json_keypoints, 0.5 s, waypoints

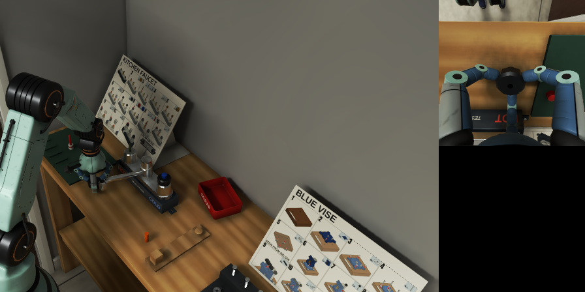R 340 195 14, 0 0 -100, 52 85 0, 41, tips 0 -31 134, 23 13 132, -24 14 132. Base. Camera -189 -810 1125, 59 50 -63, 71 -70 11
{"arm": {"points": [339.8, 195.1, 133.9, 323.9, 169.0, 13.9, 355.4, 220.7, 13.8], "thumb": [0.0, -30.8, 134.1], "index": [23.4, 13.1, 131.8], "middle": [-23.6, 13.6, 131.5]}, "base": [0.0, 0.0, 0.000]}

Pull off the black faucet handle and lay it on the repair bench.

{"arm": {"points": [340.0, 196.0, 129.9, 327.5, 175.3, 10.1, 351.8, 214.5, 9.7], "thumb": [0.0, -25.2, 131.4], "index": [15.4, 9.1, 128.5], "middle": [-15.7, 10.3, 128.4]}, "base": [-0.5, 0.4, 0.000]}
